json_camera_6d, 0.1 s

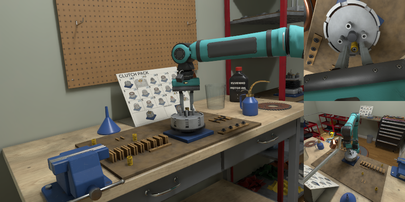R 147 27 1066, 7 98 18, -98 4 17, 26. Camera 361, -8 -98 -19
{"arm": {"position": [0.147, 0.027, 1.066], "rotation": [-0.159, 0.190, -0.969, -0.985, 0.042, 0.170], "gripper": 0.026}}

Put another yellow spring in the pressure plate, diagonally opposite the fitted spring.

{"arm": {"position": [0.147, 0.021, 1.064], "rotation": [-0.159, 0.191, -0.969, -0.985, 0.041, 0.169], "gripper": 0.031}}
